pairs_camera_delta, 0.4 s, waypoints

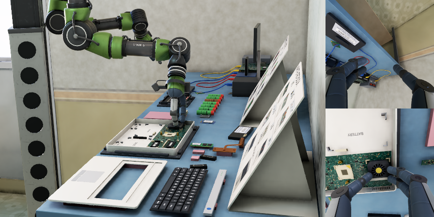R 50 41 1663, 4 96 26, 24 -26 93, 32, tips 0 -25 144, 12 25 146, -12 24 146. L -28 -232 2316, 51 73 46, -52 -16 84, 59, tips 0 39 146, 12 -37 147, -12 -37 147. Base. Camera 503, -3 -97 -26

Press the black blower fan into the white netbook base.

R: position x=-1 y=-21 z=+0 rotation rx=-0.4 ry=-0.1 rz=+0.5 grip=+12 thumb thumb_x=+0 thumb_y=-7 thumb_z=+1 index index_x=+0 index_y=+5 index_z=+1 middle middle_x=+0 middle_y=+5 middle_z=+1 | L: rotation rx=+0.0 ry=+0.0 rz=+0.0 grip=+1 thumb thumb_x=+0 thumb_y=+1 thumb_z=+0 index index_x=+0 index_y=+0 index_z=+0 middle middle_x=+0 middle_y=+0 middle_z=+0 | base forward=+0 left=+0 turn_left=+0.0
